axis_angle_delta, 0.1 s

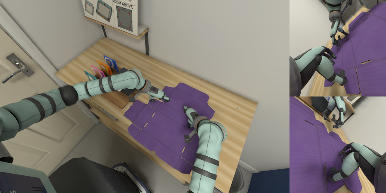R 595 -70 12, 12 16 -98, 57 79 20, 29, tips 13 11 90, 13 67 91, 5 37 62. L 566 75 40, 13 -14 -98, -52 83 -19, 29, tips 14 -10 91, 13 -68 91, 5 -36 63. Base. Camera 281 -133 646, 36 40 -84, 68 -73 -6

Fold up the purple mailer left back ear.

right position: 0.1 0.0 -0.4; rotation: 0.73 -0.10 0.68 0.3; gripper: 2.9; thumb: -0.1 0.0 0.0; index: 0.0 0.0 0.0; middle: 0.0 0.0 0.0
left position: -0.5 3.4 -1.0; rotation: 0.21 0.69 -0.69 3.2; gripper: 2.8; thumb: 0.0 0.0 0.0; index: 0.0 0.0 0.0; middle: -0.1 0.0 -0.1
base: 0.0 0.0 0.0
